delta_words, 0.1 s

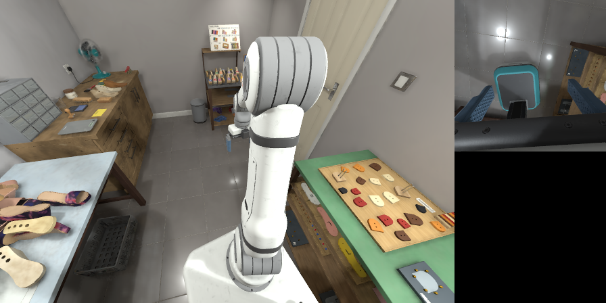R 63 500 544, 0 100 0, 91 0 42, 110. Base. Head -25 45. Camera 1578, 0 71 71, 100 0 0

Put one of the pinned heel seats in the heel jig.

R right 1 B513500467 E500500
